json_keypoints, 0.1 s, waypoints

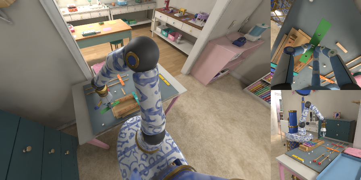R 388 144 95, 0 0 -100, 98 18 0, 9, tips 0 -25 147, 5 4 146, -5 4 146. Base. Camera 6 117 720, 53 -27 -80, -46 -89 0
{"arm": {"points": [388.1, 143.7, 215.3, 374.2, 141.6, 95.3, 402.8, 147.0, 95.4], "thumb": [0.0, -24.8, 147.0], "index": [5.1, 3.7, 146.4], "middle": [-5.3, 3.7, 146.3]}, "base": [0.0, 0.0, 0.000]}

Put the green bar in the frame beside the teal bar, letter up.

{"arm": {"points": [383.3, 104.0, 215.4, 365.9, 106.8, 95.5, 399.5, 100.9, 95.3], "thumb": [0.0, -2.4, 136.5], "index": [-19.4, -10.9, 126.9], "middle": [18.7, -10.8, 126.8]}, "base": [0.1, 0.3, 0.000]}
